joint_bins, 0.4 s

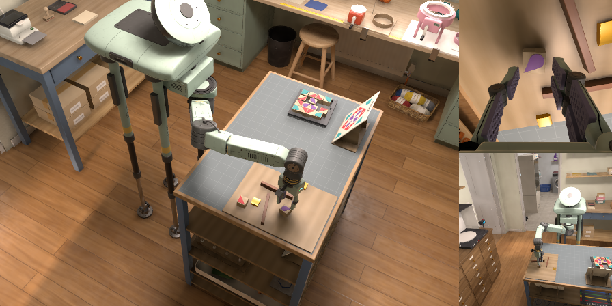R joints 61 113 -93 70 -66 95 111, 774 -244 77, 0 1 -100, -98 20 1, 44. Torso joints 579. Base. Camera 1055 -1203 1455, -32 57 -75, 86 51 2

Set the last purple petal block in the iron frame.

128 128 127 127 127 127 131 93 128 128 128 128
